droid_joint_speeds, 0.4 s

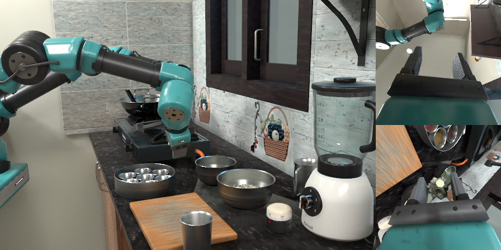R joints 4 48 58 22 76 -25, 751 -261 186, 0 66 -75, -25 72 64, 50. L joints -9 57 53 85 78 -125, 764 -58 318, 0 -98 19, 96 5 26, 66. Camera 725 -1323 465, 6 98 -20, 100 -6 -2

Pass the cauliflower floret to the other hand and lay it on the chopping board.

[-0.01, -0.04, 0.33, -1.00, -0.39, 0.30, 0.50, 0.00, 0.00, 0.00, 0.00, 0.00, 0.00, 0.29]
